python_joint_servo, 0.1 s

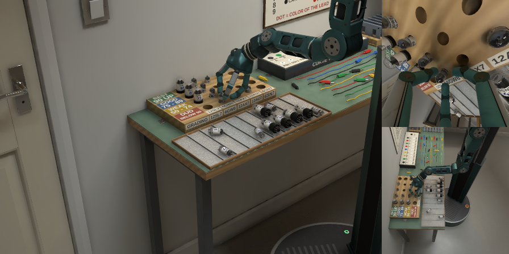R joints 54 -4 89 39 -36 157, 380 -248 63, 43 9 -90, -65 72 -24, 34, tips 0 -26 152, 21 12 152, -22 13 152. Torso joints 824. Base. Camera 588 1357 859, -4 -87 -49, -100 8 -4
arm.servo_j([0.951, -0.075, 1.546, 0.688, -0.632, 2.742])
arm.gripper.move(0.034)
arm.move_thumb(0.000, -0.026, 0.152)
arm.move_index(0.021, 0.012, 0.152)
arm.move_middle(-0.022, 0.013, 0.152)
torso.move(0.824)
base.move(0.000, 0.000, 0.000)

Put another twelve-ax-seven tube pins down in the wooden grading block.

arm.servo_j([0.908, -0.110, 1.674, 0.613, -0.692, 2.768])
arm.move_index(0.022, 0.012, 0.152)
arm.move_middle(-0.023, 0.013, 0.152)
